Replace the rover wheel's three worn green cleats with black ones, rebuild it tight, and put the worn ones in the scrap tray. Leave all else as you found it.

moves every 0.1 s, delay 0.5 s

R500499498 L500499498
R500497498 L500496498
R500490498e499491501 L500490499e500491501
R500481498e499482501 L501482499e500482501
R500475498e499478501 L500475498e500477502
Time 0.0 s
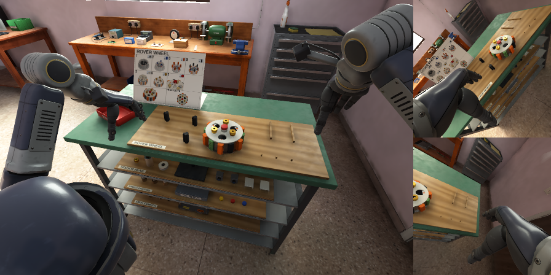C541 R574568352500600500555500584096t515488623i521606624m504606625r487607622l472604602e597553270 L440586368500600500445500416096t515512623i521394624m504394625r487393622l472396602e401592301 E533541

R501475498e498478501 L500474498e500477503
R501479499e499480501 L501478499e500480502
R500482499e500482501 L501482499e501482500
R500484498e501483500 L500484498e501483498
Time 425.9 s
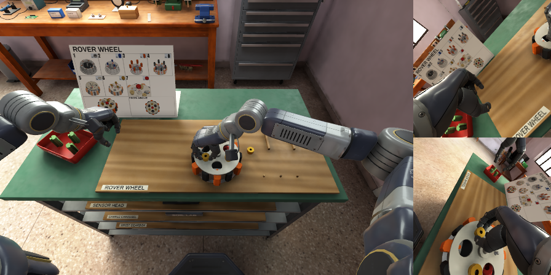C552 R499634338500600500402500519017t517530624i524563625m505563625r490543556l478541551e595579303 L427615344500600500473500404023t515480625i515427626m507456574r490460566l479461560e373567255 E500552

R500500500500441500500
R500500499500445500500t499514496i499492498m500492497e443484513
R500499499500467500500t499505499i500497499m500497499
R500499499500495499500t500499500i500501500m500501500
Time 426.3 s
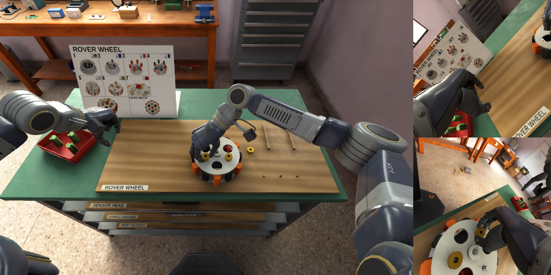C552 R499634338500600500412500452017t516530624i524563625m505563625r490543556l478541551e583581310 L427615344500600500473500404023t515480625i515427626m507456574r490460566l479461560e373567255 E500552

R501500499500525499500t500498500i499502500m500502500
R501500499500547500500t500497500i499503500m500503500e544513491
R502500499500556500500i500503500m500503500
R501499499500557500500e555513479
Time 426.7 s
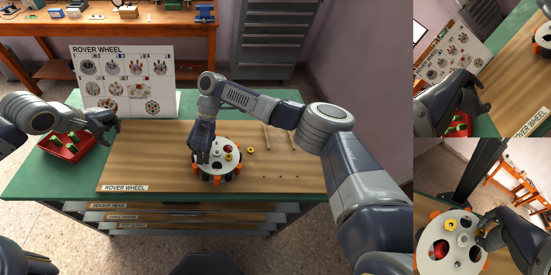C552 R499634338499600500480500402018t516530624i524563625m506563625r490543556l478541551e559574318 L427615344500600500473500404023t515480625i515427626m507456574r490460566l479461560e374567255 E500552

R500498499501556501500i500501500
R500499498501555501500e545505476
R501499498500550501500t500499500i500501500m500501500r500498504l500500503
R501499499500543501500r500499504l500499503
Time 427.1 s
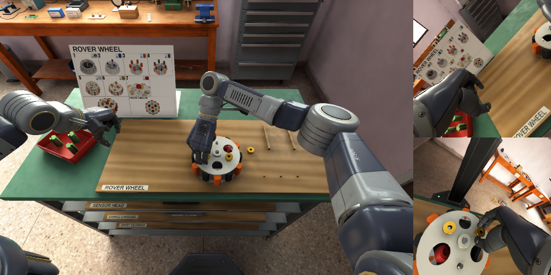C552 R499634338501600500453500412023t515527624i524565625m506566625r490543556l478541551e567576316 L427615344500600500473500404023t515480625i515427626m507456574r490460566l479461560e374567255 E500552

R500499499500540501500r500498507l501498506e516498489
R500500498500540500500l500499503e506519487
R500500498500540500500t500499500r500500504e495541483
R500499499500542500500r500500502l500500502e487540487
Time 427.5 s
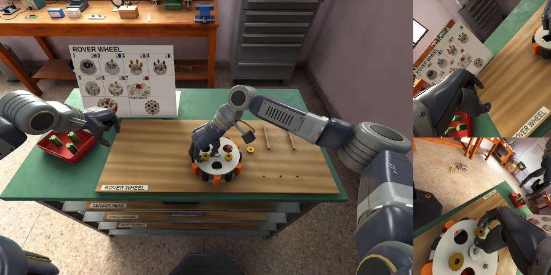C552 R499634338501600500403501477026t516526624i524567625m506568625r490543556l478541551e589581306 L427615344500600500473500404023t515480625i515427626m507456574r490460566l479461560e373567255 E500552

R501499499500545500500r500500502
R500500500501548499500
R500500500500552499500r500500501l500500501
R501500499500555499500t500501500i500498500m500498500l501499502e451515515
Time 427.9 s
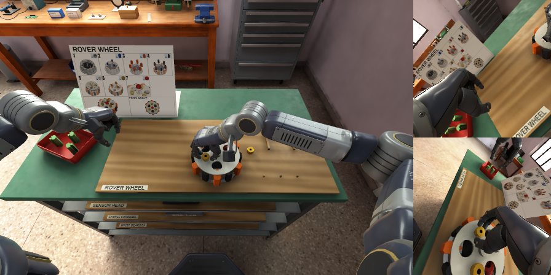C552 R499634338500600500408500540028t516525624i524568625m506569625r490541563l479540556e596583300 L427615344500600500473500404023t515480625i515427626m507456574r490460566l479461560e373567255 E500552

R501501499500557499500t500503500i500495500m500496500
R501500499500557499500m500496500e441507513
R501500497500540498500t500499500i500495500m500496500
R501500498500517498500i500496500m500496500
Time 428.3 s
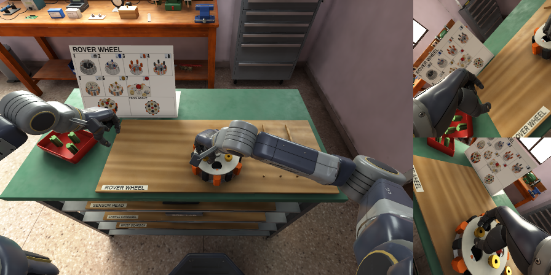C552 R499634339499600500462500593029t515525624i524568625m506569625r490541565l478540558e583600299 L427615344500600500473500404023t515480625i515427626m507456574r490460566l479461560e373567255 E500552

R502501499499486499500t500505499i499498499m500498499l500501499
R502501499499458499500t501514497i499495498m500495498r500500498l500501498e542495494
R502500498500444500500t502522494i498492497m499492496r500500497l500500497
R502499498500441500500t501522494i499491497l501500497e557486487
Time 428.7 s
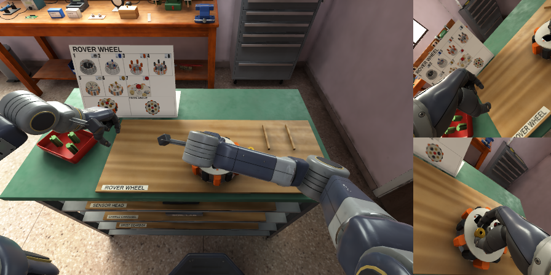C552 R499634339498600500535500594024t515526624i524565625m506565625r490541566l479539560e566604303 L427615344500600500473500404023t515480625i515427626m507456574r490460566l479461560e373567255 E500552

R502499499500444500500i498490497m499491497r500500497
R502500499500449500500i498489497r500500497l501501498e539479491
R502500499500452500500t499520493l500500498
R502500500500455500500i499488496m500491496r500500497l500500498
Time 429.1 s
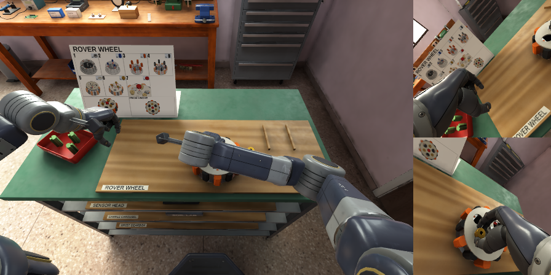C552 R499635339500600500520500598020t516527624i523562625m506563624r490541565l479539559e570603302 L427615344500600500473500404023t515480625i515427626m506456574r490460566l479461560e374567255 E500552

R502500500500457501500
R502500501499458501500r500501497l500501498
R502500501499457501500
R502499501500456501500
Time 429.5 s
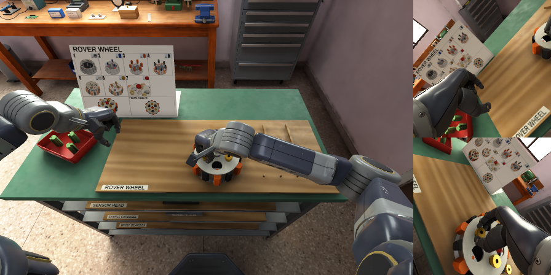C552 R499634338500600500441500580018t517529624i523562625m505562625r490541561l479539556e590596298 L427615344500600500473500404023t515480625i515427626m507456574r490460566l479461560e373567255 E500552

R502500501500452500500i498490496r499501498l500501499
R501500501500446500500e461489527
R501499501500443500500
R500499501500441500500e444481527
